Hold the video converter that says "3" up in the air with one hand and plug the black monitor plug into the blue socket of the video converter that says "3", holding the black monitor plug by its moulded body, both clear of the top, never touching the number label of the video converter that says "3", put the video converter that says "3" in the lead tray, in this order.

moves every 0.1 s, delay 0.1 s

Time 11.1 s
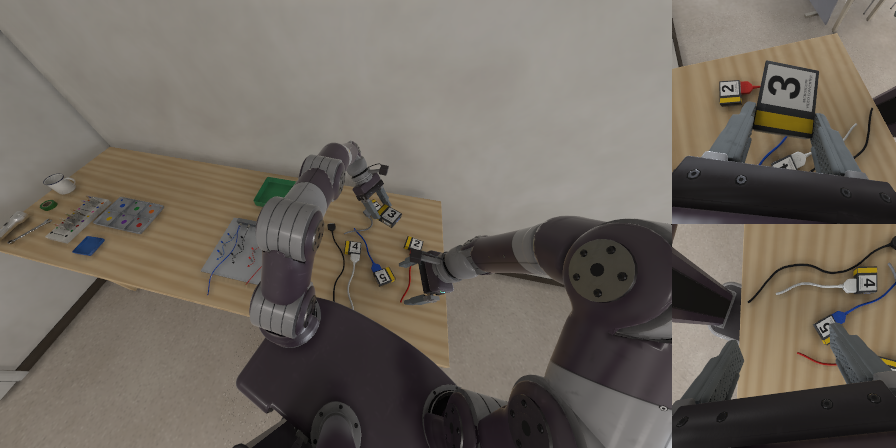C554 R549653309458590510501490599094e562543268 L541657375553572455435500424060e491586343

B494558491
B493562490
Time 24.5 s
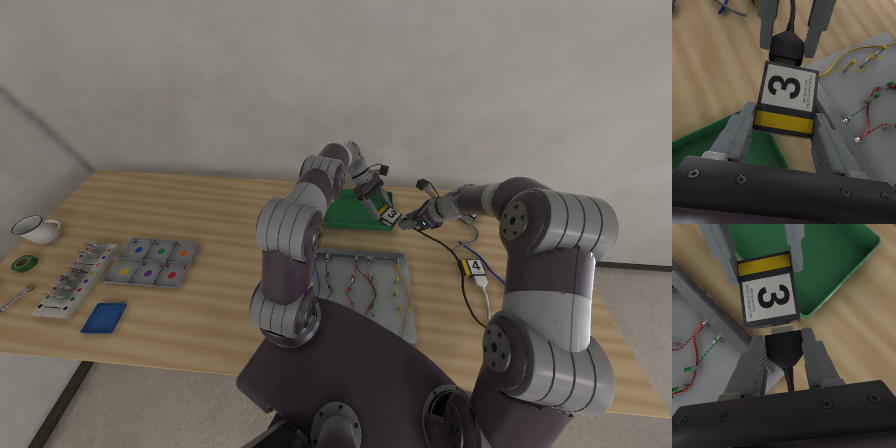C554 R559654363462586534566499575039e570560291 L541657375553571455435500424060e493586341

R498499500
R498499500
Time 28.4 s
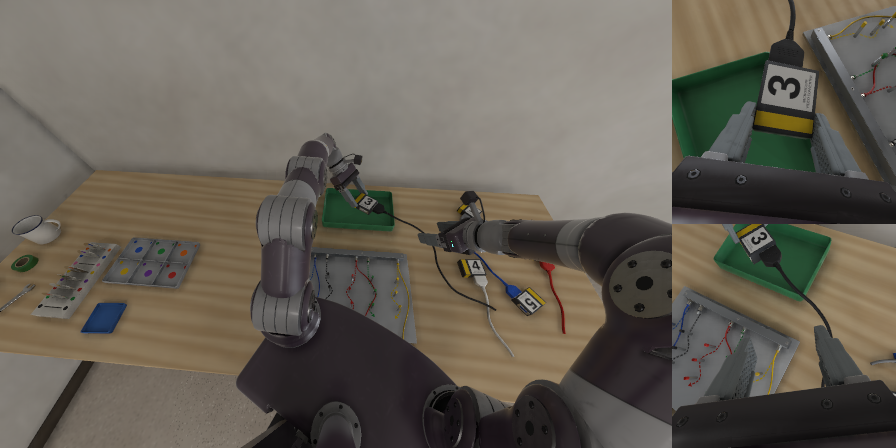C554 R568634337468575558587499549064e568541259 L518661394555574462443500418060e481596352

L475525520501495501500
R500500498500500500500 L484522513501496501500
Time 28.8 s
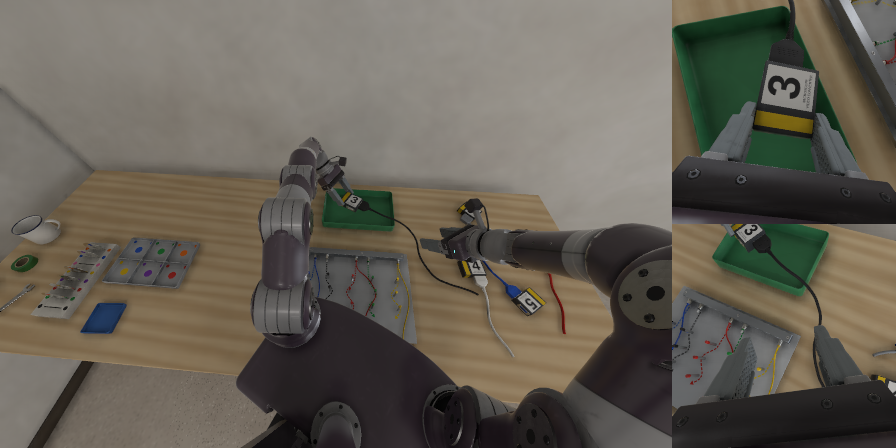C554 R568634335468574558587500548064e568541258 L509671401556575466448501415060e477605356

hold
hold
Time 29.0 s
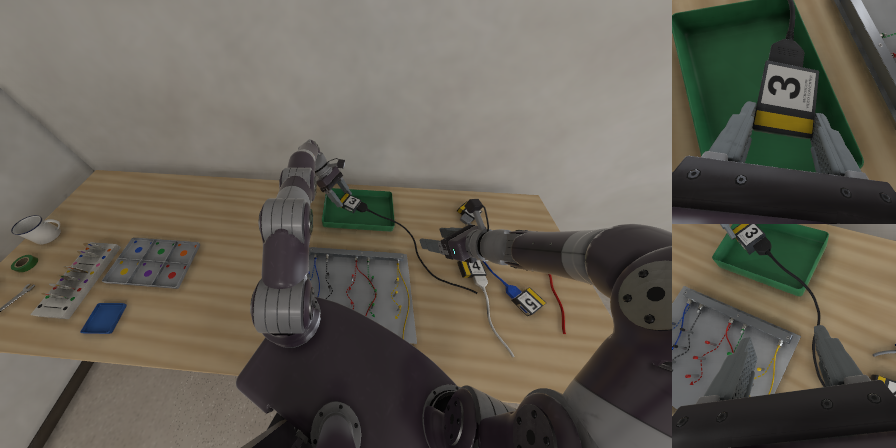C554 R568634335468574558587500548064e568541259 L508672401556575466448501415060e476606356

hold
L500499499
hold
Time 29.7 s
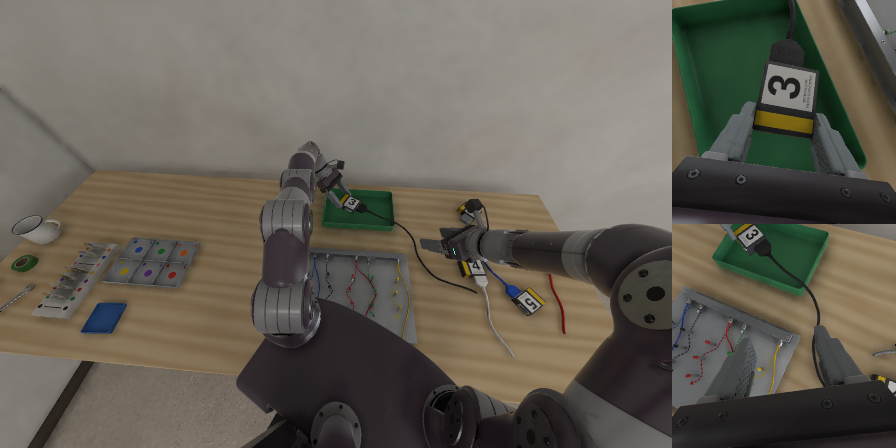C554 R568634335468574558587500549064e568541259 L508675402556575466448501415060e476609357

L499519499500499499500
L500516499
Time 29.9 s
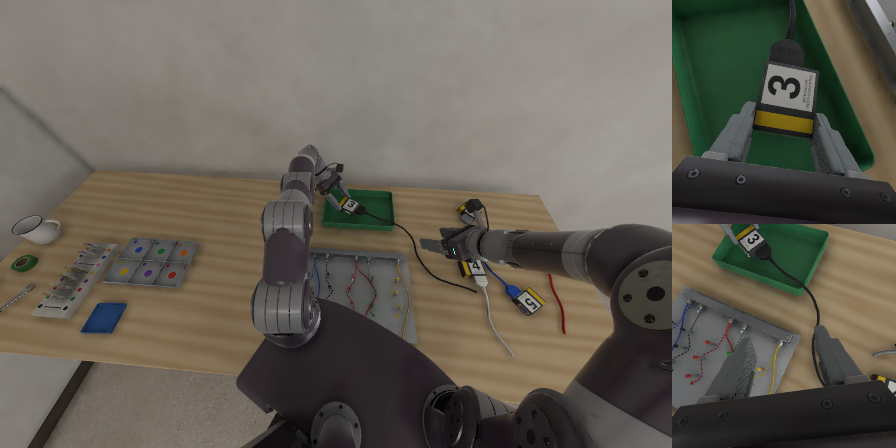C554 R568634335468575558587500549064e568541259 L507679402556575466448501415060e476613357

L500512499
L500509499
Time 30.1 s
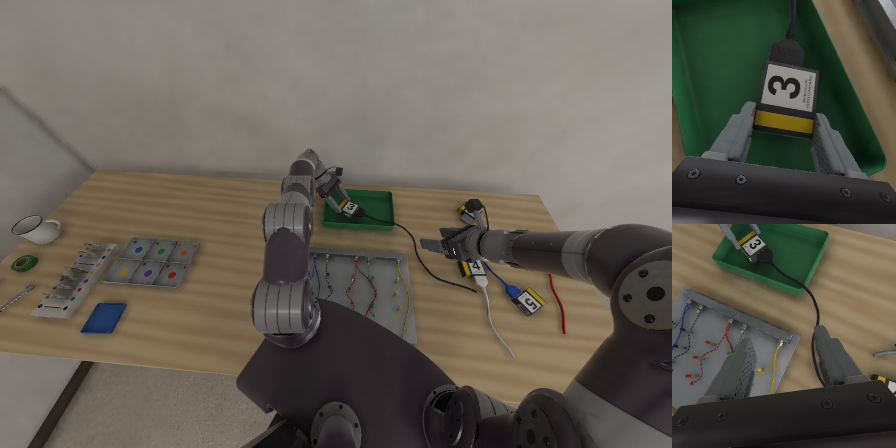C554 R568634335468575558587500549064e568541259 L507683402557575466448501414060e475615357

L500506499
L500504498500500501500e501500502
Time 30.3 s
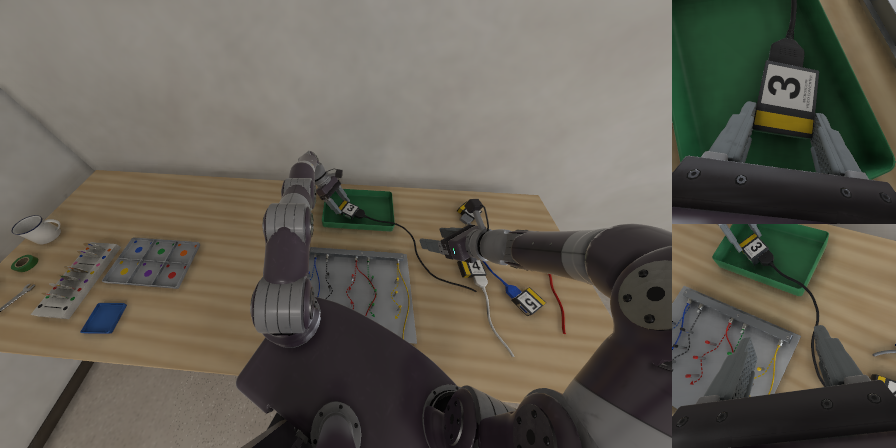C554 R568634335468575558587500549064e568541259 L507685402557575466448501414060e475617358

L500501499e501497502
L500500499
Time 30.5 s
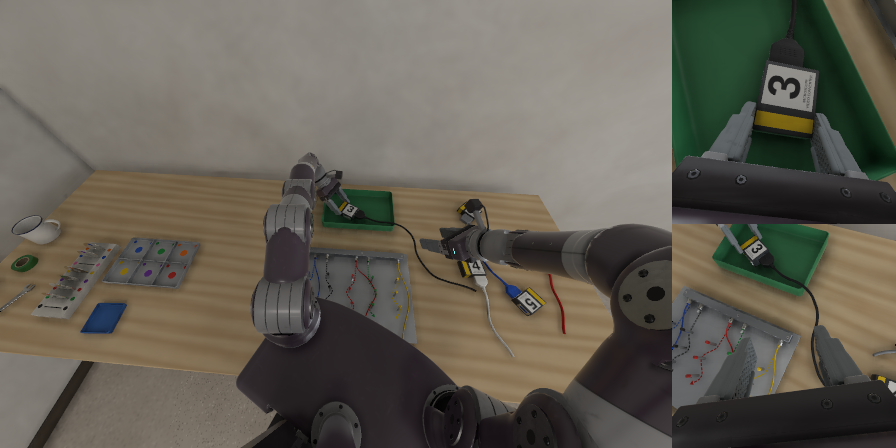C554 R568635335468575558587500549064e568541259 L507686402557575466448501414060e476616358

hold
hold
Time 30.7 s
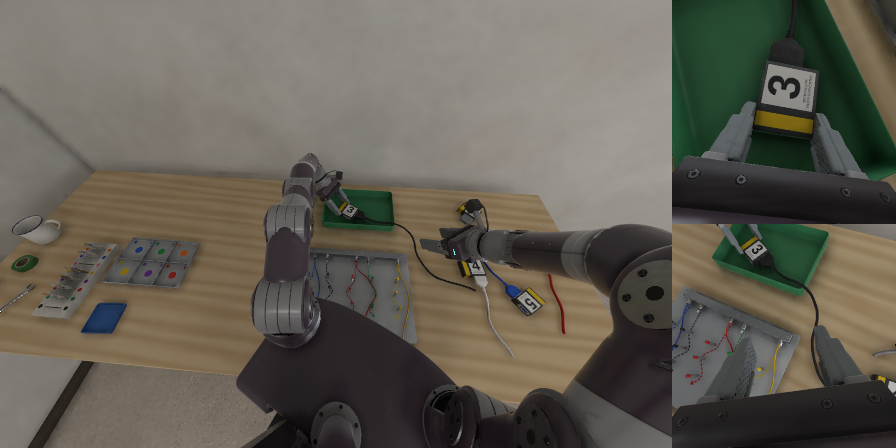C554 R568635335468575558587500549064e568541259 L507686402557575466448501414060e475616358

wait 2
L501498498
hold
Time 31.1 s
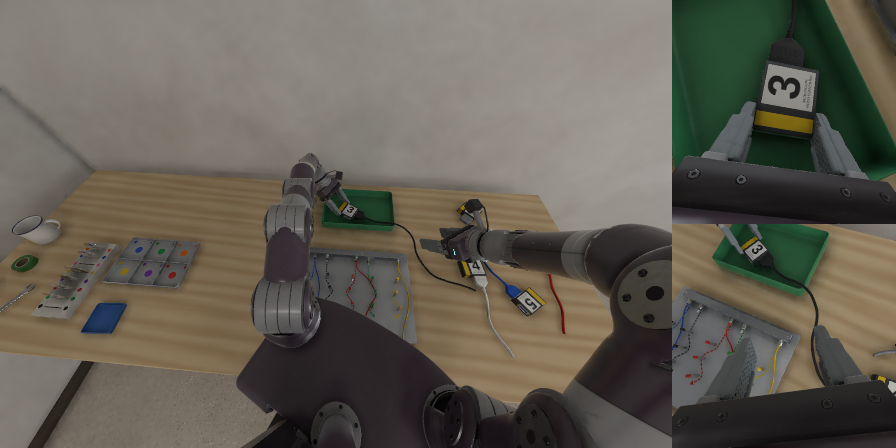C554 R568635335468575558587500549064e568541259 L507686402557575466448501414060e476616358

hold
L500498498
hold
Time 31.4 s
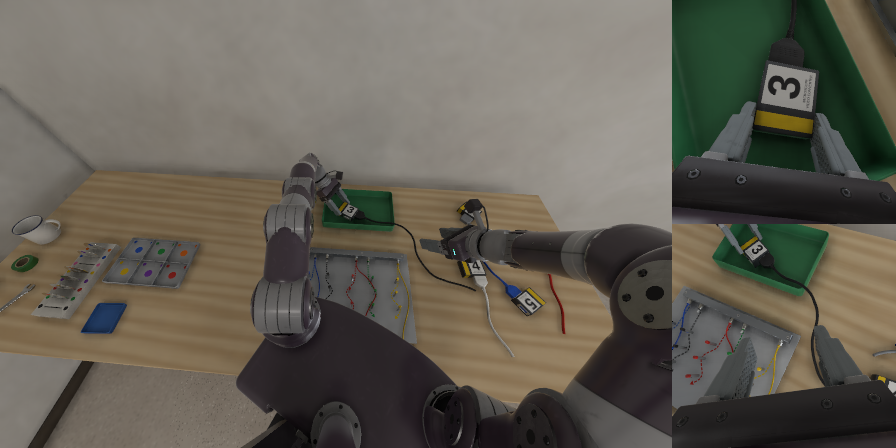C554 R568635335468575558587500549064e568541259 L507686402557575466448501414060e476616358

hold
hold
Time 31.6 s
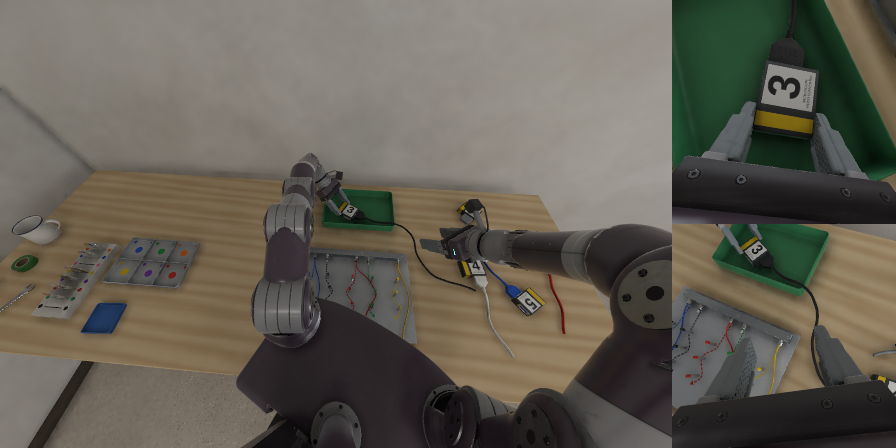C554 R568635335468575558587500549064e568541259 L507686402557575466448501414060e476616358

L501501499
L501502499
L500498499
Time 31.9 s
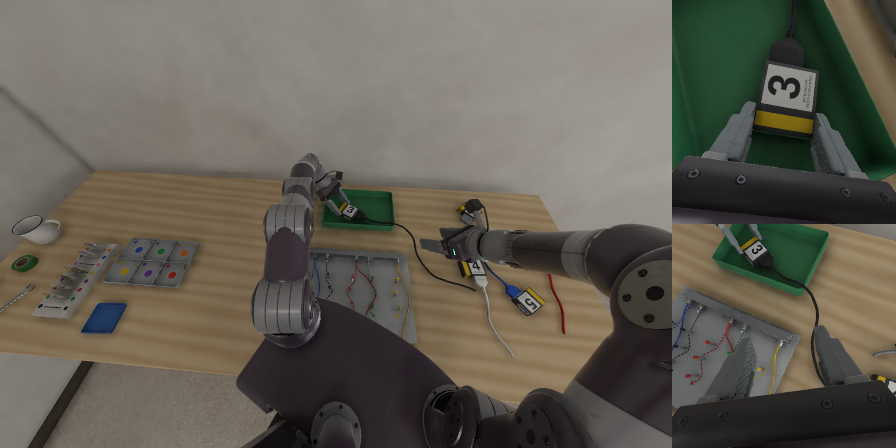C554 R568635335468575558587500549064e568541259 L507686402556575466448500415060e476616358

hold
hold
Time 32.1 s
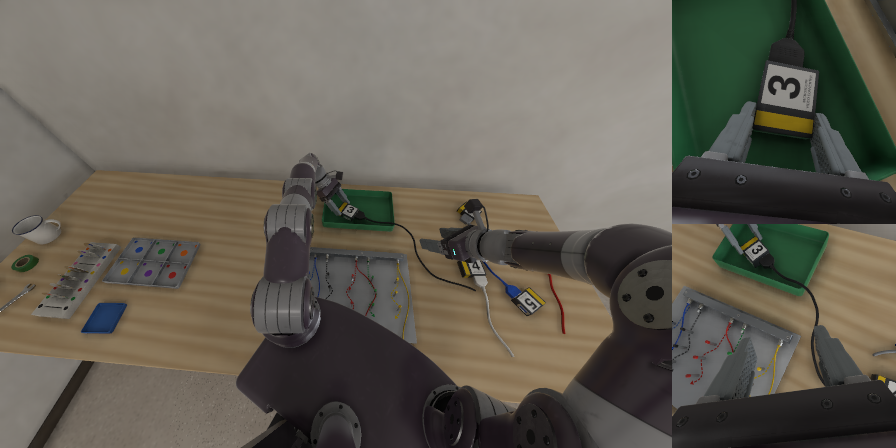C554 R568635335468575558587500549064e568541259 L507686402557575466448501414060e476616358

L501499498
hold
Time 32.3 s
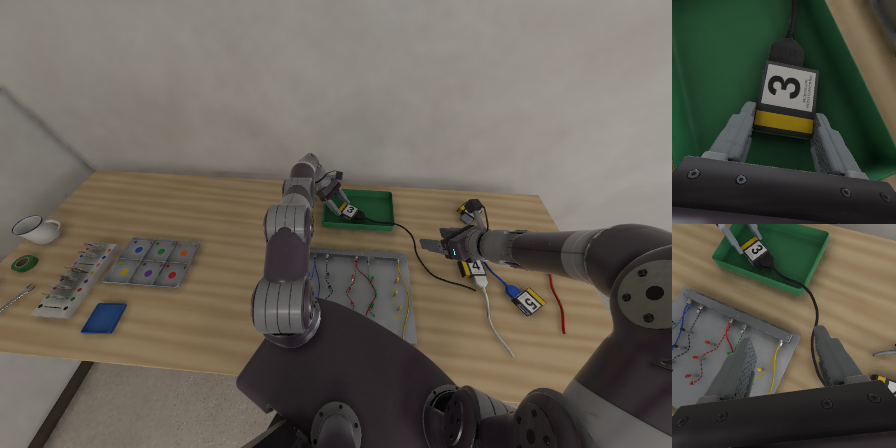C554 R568635335468575558587500549064e568541259 L507686402557575466448501414060e476616358

hold
L500499499500500500521
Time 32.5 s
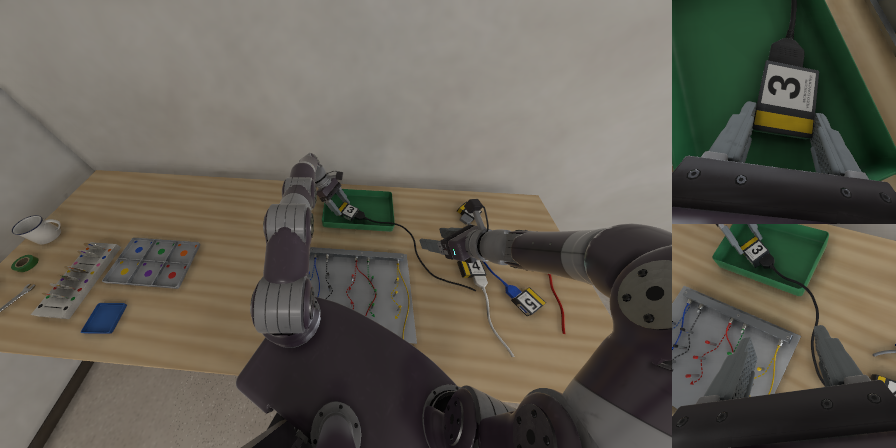C554 R568635335468575558587500549064e568541259 L507686402557575466448501414060e476616358

hold
hold
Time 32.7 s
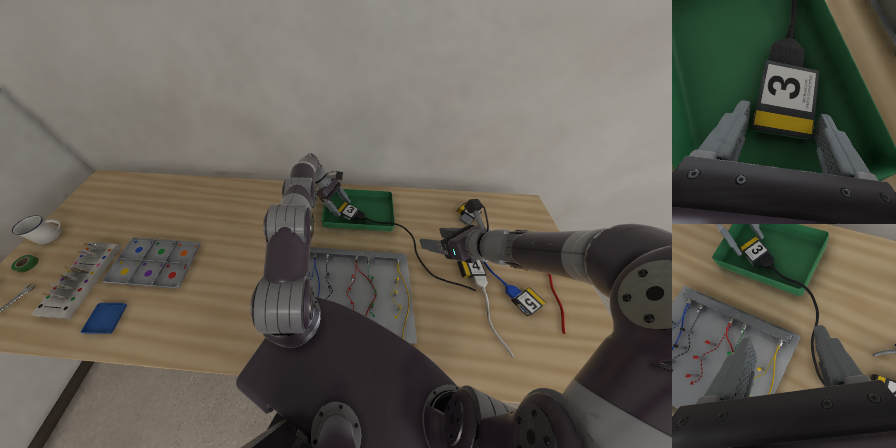C554 R568635335468575558587500549064e568541259 L507686402557575466448501414081e476616358

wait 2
L499496499
L498491500
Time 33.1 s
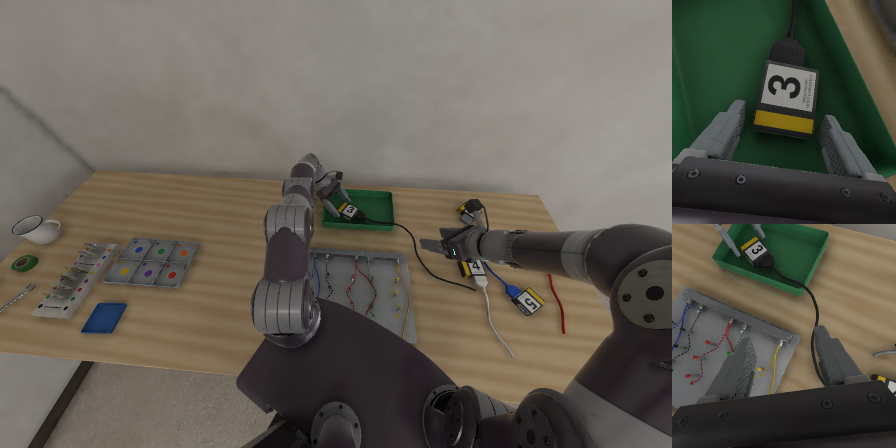C554 R568635335468575558587500549064e568541259 L507686402557575466448501414081e475616358

L494483502
L490475504501500500500
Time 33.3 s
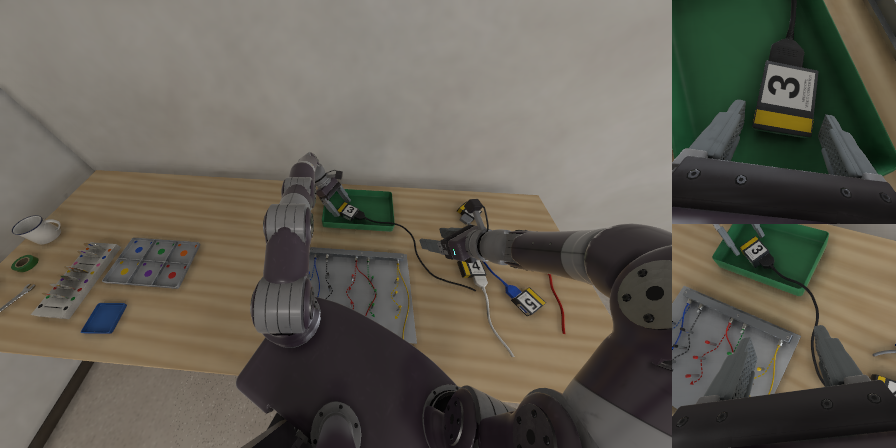C554 R568635335468575558587500549064e568541259 L506684402557575466448501414081e475614358

L487467506
L485462508
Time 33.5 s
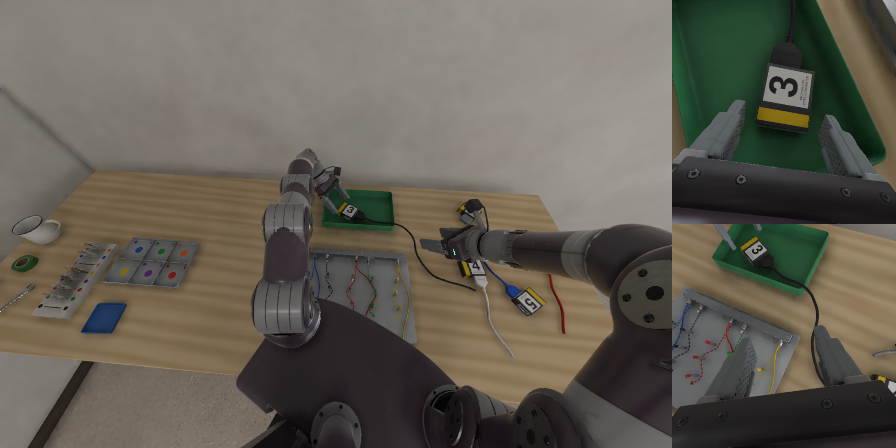C554 R568635335468575558587500549064e568541259 L504679404557575467448501414081e473610358

L483459509
L483459508
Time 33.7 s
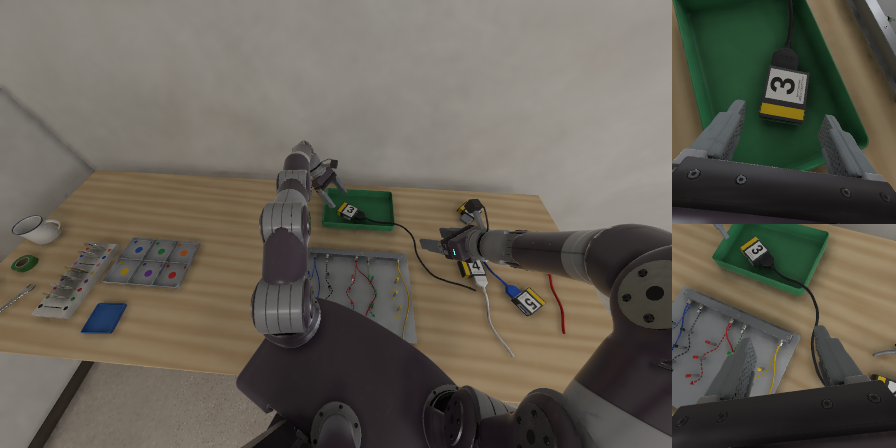C554 R568635335468574558587500549064e568541259 L501671406557576467448501414081e472608359

L485465507
L489473504
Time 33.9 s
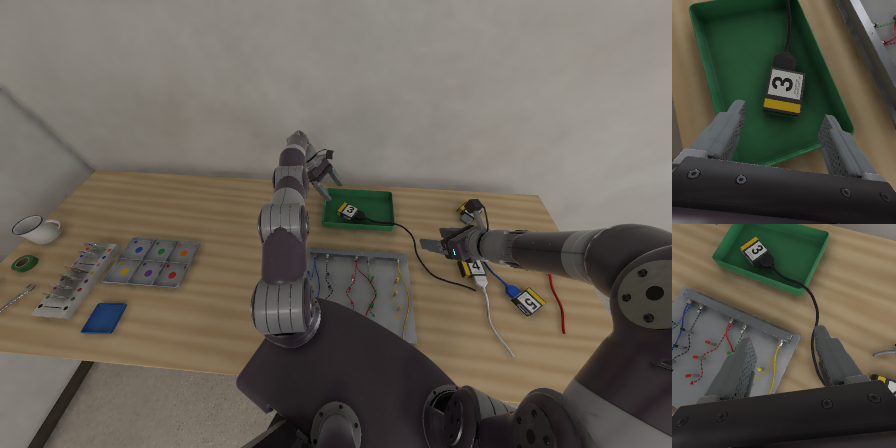C554 R568635335468575558587500549064e568541259 L497662408557576467449501414081e470606360

L493483502
hold
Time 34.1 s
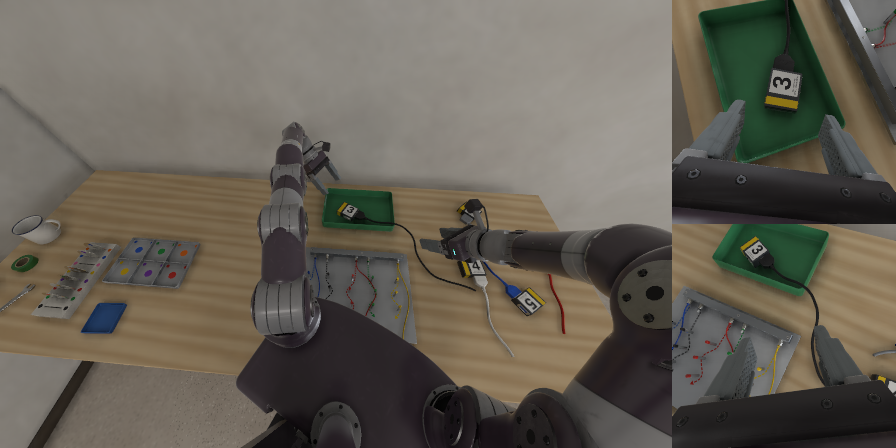C554 R568635335468575558587500549064e568541259 L495658409557576467448501414081e469606361

hold
hold
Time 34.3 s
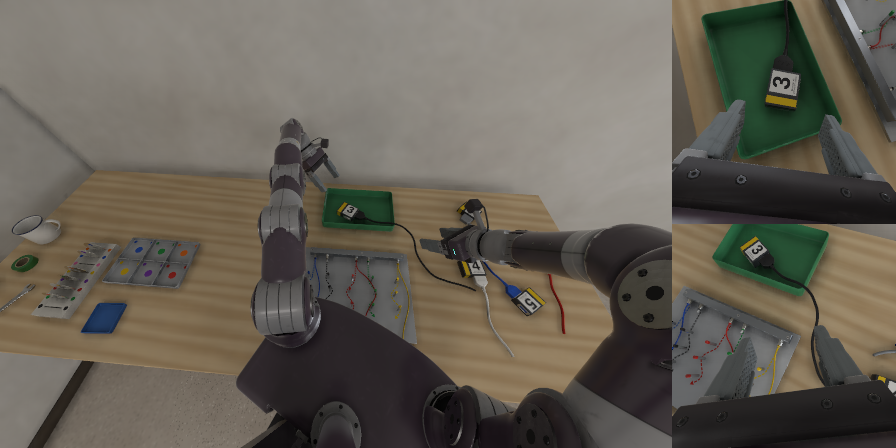C554 R568635335468575558587500549064e568541259 L494657409557575467448501414081e469606361

hold
hold
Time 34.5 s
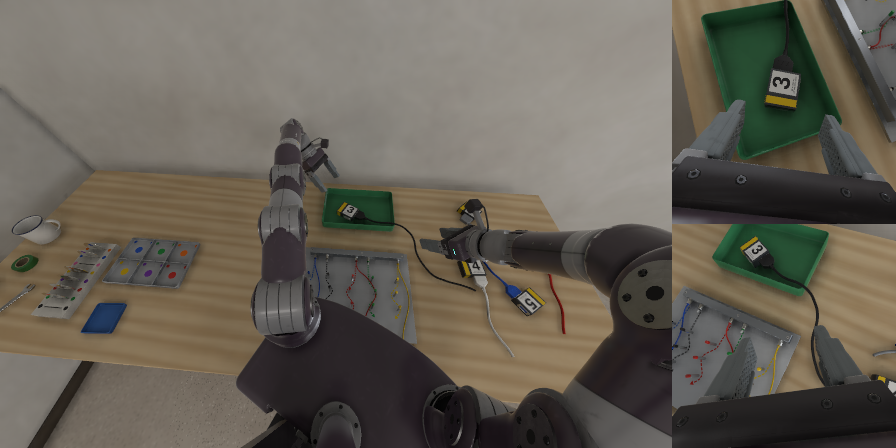C554 R568635335468575558587500549064e568541259 L494657409557575467448501414081e469607361

hold
hold
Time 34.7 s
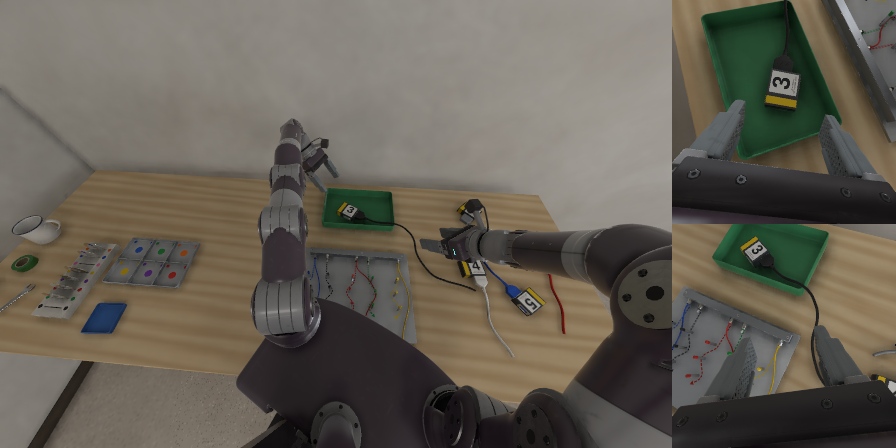C554 R568635335468575558587500549064e568541259 L494657409557575467448501414081e469607361

hold
hold
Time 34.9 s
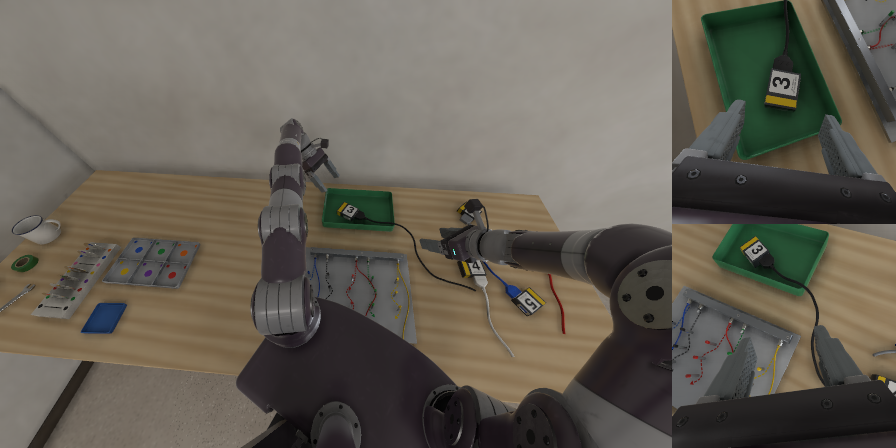C554 R568635335468575558587500549064e568541259 L494657409557575467448501414081e469607361

hold
hold
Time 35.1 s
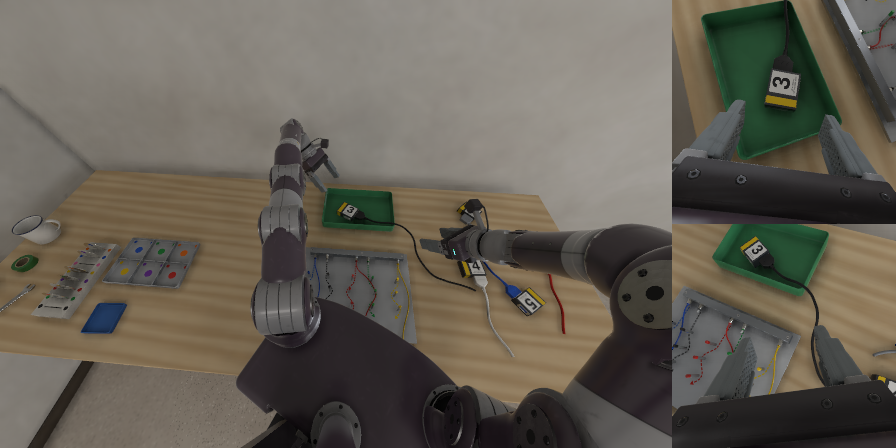C554 R568635335468575558587500549064e568541259 L494657409557575467448501414081e469607361

done
